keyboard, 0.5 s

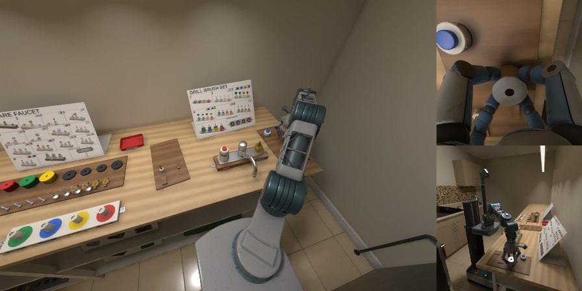R 416 638 678, 0 100 0, 87 0 -49, 44, tips 0 -31 157, 32 0 157, 0 32 157, -31 0 157. Base. Head -16 47. Camera 683, 0 73 68, 100 0 0

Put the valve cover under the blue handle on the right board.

> r19 z19 thumb 0 -17 2 index 20 0 3 middle 0 21 3 ring -20 0 3
